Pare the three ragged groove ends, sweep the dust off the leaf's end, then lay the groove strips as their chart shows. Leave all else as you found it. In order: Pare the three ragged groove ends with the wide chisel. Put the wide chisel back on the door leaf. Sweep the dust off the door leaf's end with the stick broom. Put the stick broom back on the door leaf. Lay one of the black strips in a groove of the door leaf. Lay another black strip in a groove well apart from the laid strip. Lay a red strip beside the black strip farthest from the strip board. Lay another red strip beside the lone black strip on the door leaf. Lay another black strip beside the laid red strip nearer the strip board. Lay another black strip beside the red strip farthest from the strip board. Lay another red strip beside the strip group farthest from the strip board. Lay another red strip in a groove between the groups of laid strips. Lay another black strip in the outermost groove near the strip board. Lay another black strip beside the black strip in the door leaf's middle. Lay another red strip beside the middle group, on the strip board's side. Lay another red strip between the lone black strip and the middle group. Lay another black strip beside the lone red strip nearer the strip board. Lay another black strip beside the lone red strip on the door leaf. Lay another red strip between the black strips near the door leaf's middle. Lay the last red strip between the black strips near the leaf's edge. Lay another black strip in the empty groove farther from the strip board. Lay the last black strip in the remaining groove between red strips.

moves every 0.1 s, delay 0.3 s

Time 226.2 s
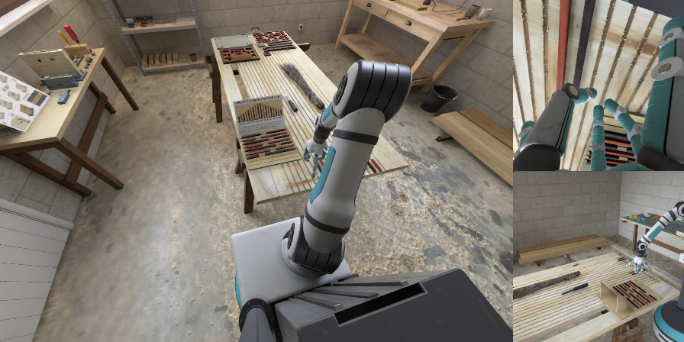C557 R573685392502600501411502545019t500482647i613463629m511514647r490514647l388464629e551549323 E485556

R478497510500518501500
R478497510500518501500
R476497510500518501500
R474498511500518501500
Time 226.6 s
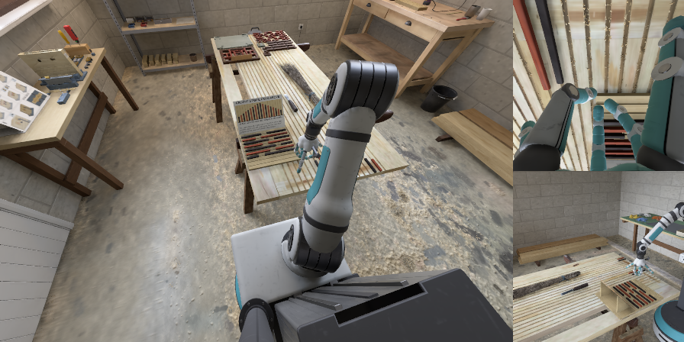C557 R563684396502600500426501568019t500482647i613463629m511514647r490514647l388464629e547549325 E485556

R468501514500517500500
R461504517500517500500
R457506518500516501500
R459506518501514501500
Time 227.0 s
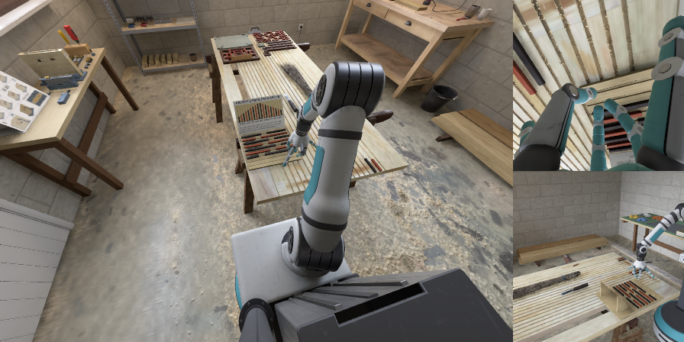C557 R552683401501600500448501585019t500482647i613463629m511514647r490514647l388464629e543551327 E485556

R469505513501510501500
R480503508500506501500
R491500503500503501500
hold
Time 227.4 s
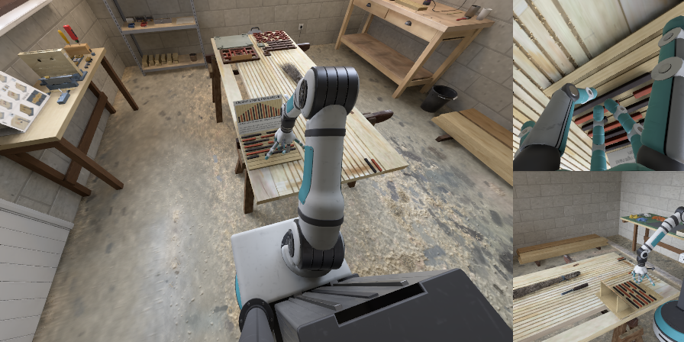C557 R535686409501600500470501595019t500482647i613463629m511514647r490514647l388464629e535555333 E485556

hold
hold
hold
hold
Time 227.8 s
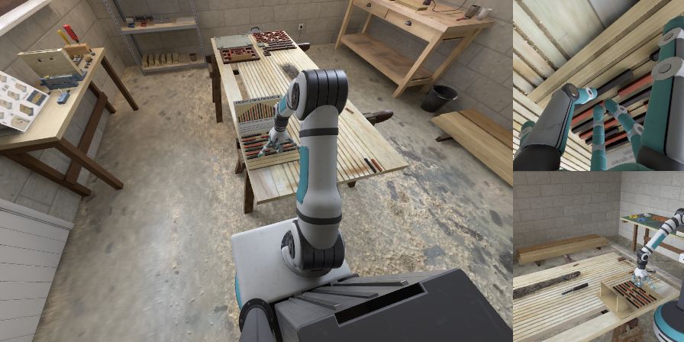C557 R529687411500600500476500597019t500482647i613463629m511514647r490514647l388464629e533557334 E485556

hold
R502500500
hold
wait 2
R503503499
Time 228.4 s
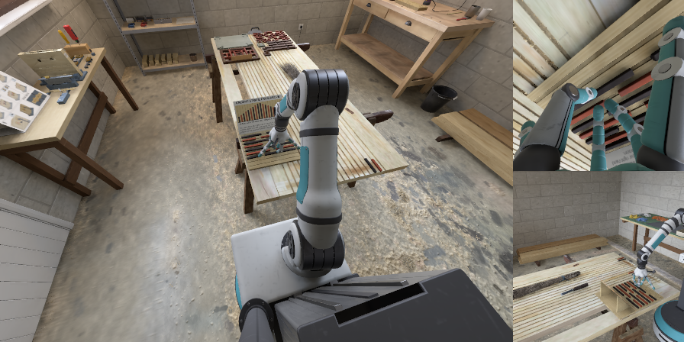C557 R530687411500600500475500597019t500482647i613463629m511514647r490514647l388464629e533557334 E485556

R505507499
R506511499
R504512499
R502510499
R500505500
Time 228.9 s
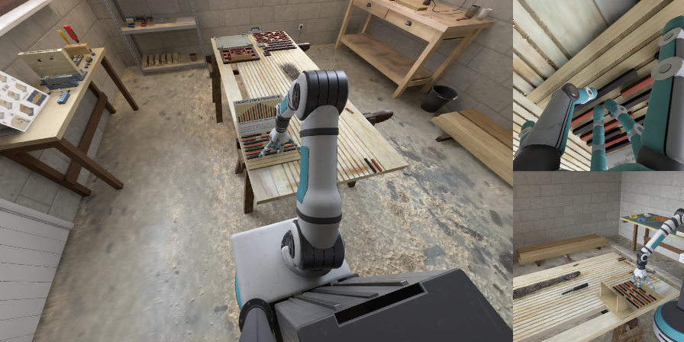C557 R531689411500600500475500597019t500482647i613463629m511514647r490514647l388464629e534558335 E485556

R500502499
Rr499502501
hold
Rt500502500m499498500
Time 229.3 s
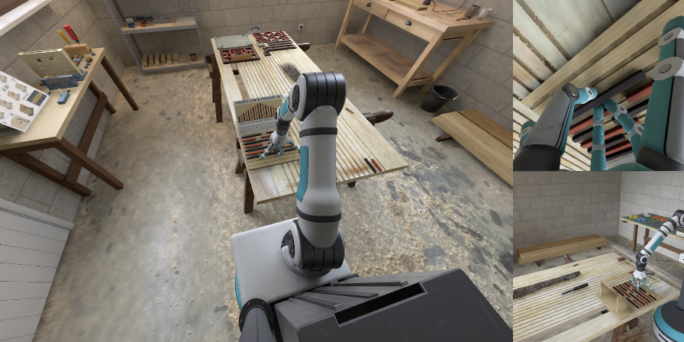C557 R532693411500600500475500597019t500482647i613463629m510514647r490513646l388464629e534560337 E485556

Rt500505500m497496500r500502501
Rt500505500m497496500r500501501
Rt500501499m499499499r500501500
R501501499t500503497i498501502m498497497r503498498l501500501
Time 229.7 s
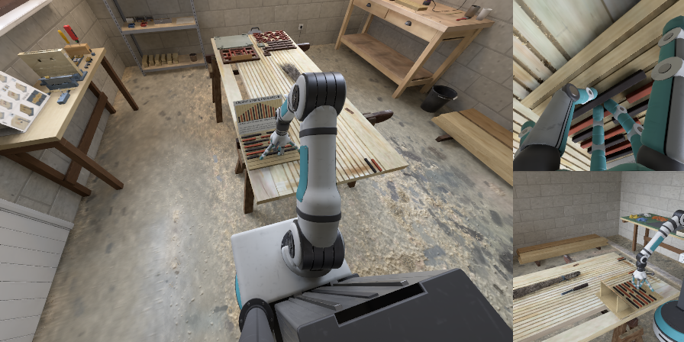C557 R532693411500600500475500597017t500483647i613463629m510514647r490513646l388464629e534560337 E485556

Rt500507495i494502505m496494495r505495496l505502504
Rt500509495m495493495r505494496l506502505
Rt500508496i494502505m496494497r503495498l506502505
Ri494502505m497494497l506502505
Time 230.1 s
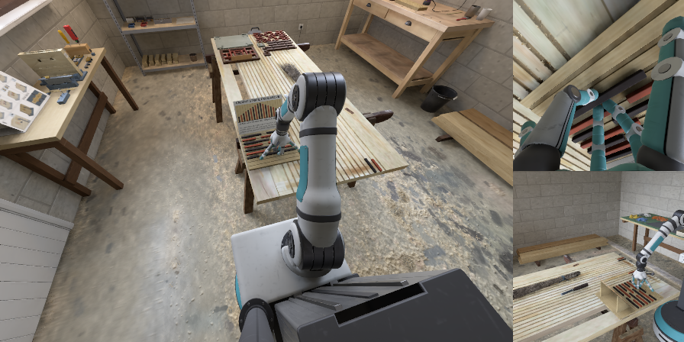C557 R532693411500600500475500597013t500486646i612464630m508512646r491512645l388464630e534560337 E485556

Ri494502505m498494497l506502505
Ri494502504r503494497l506502504
Ri494502504l506502504
R500498499i494502504r502494497l507502504
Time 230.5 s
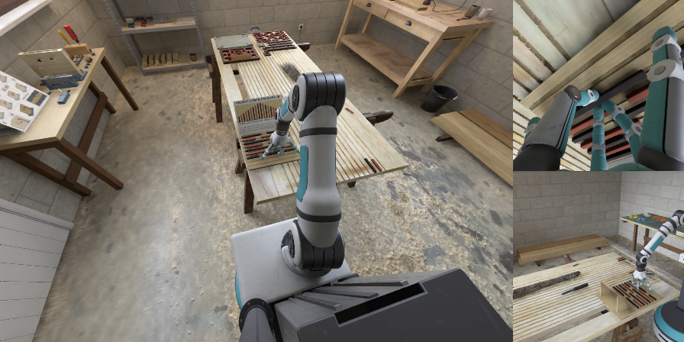C557 R532693411500600500475500597012t500487645i604466637m507512646r492512645l396466636e534560337 E485556

R500495499i493502504l507502504
R501490499l507502504
R502485499500499500500m499494497l506502503
R509483496501496500500i497501501
